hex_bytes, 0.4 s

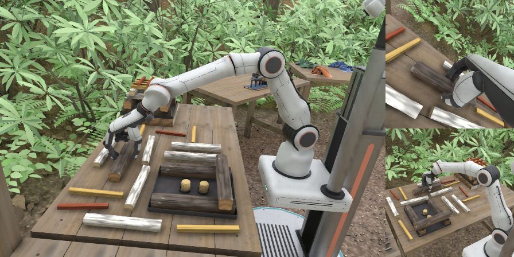R -234 561 922, 1 100 0, -100 1 3, 52, tips 22 30 176, 33 103 178, 9 103 178, -14 57 94, -31 55 84. Base. Camera 600, 3 42 91, 100 -6 0

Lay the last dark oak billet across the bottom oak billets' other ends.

7FF800807800800800BD27FF8498007FF7B38008017AE801800800800800800800800800800
